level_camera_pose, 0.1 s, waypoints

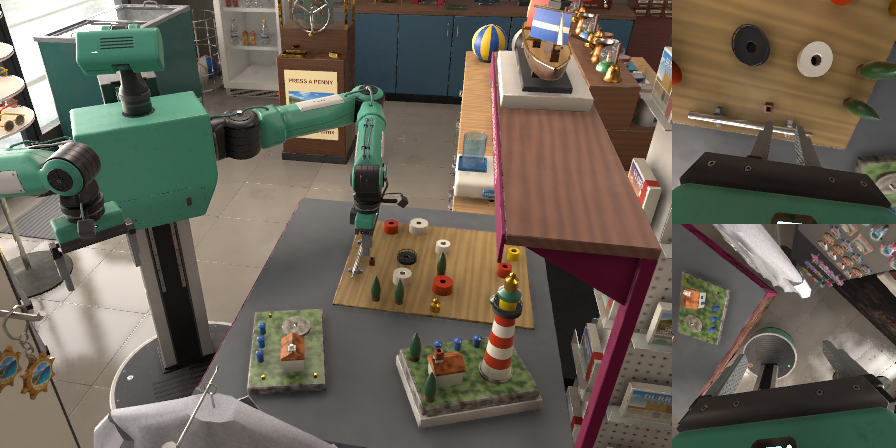R -439 613 830, 1 100 0, -82 1 -58, 110. L 66 869 1265, 0 100 0, -21 0 -98, 31. Base. Camera 954, -1 53 85, 100 2 0
R390653458501600500418501442110 L516717566500600500479500402031 B500500500

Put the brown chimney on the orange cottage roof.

R390653457501600500418501443110 L520724573500600499490499401031
